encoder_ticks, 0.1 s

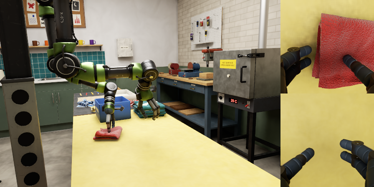R joints 19 -9 99 33 -100 53, 420 -270 942, 23 -6 -97, 28 -95 12, 44, tips 0 -31 145, 12 30 147, -12 30 146. L joints -27 -4 71 50 -78 70, 306 -12 828, -8 -13 -99, -52 -84 15, 54, tips 0 36 146, 12 -35 147, -12 -35 146. Torso joints 840. Base. Camera -111 -1113 1227, 49 86 -17, 86 -50 -4
2261,1949,3169,2426,907,2651,44,0,-31,145,12,30,147,-12,30,146,1738,2007,2853,2617,1158,2842,54,0,36,146,12,-35,147,-12,-35,146,840,0,0,2048

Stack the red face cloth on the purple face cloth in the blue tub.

2261,1950,3169,2426,907,2651,44,0,-32,145,12,30,147,-12,31,146,1737,2012,2835,2619,1167,2834,55,0,36,146,12,-34,147,-12,-36,146,840,0,0,2048
